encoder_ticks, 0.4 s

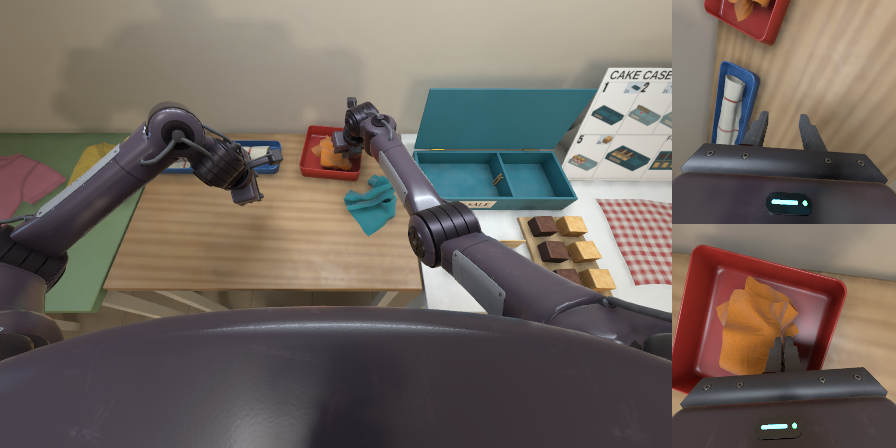R joints 47 -9 -14 37 -14 -62 16, 708 -32 21, 34 14 -93, 25 -97 -6, 3. L joints 44 48 -49 112 -84 -45 58, 507 201 126, 44 0 -90, -87 -26 -42, 44. Torso joints 763. Base. Head 0 62. Camera 119 2 655, 47 0 -88, 0 -100 0
2579,1946,1890,2469,1893,1344,2233,3,2550,2598,1496,3317,1092,1537,2711,44,763,0,0,2048,2048,2753

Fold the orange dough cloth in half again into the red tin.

2567,1948,1900,2530,1878,1289,2241,0,2550,2599,1496,3319,1091,1538,2712,44,763,0,0,2048,2048,2752
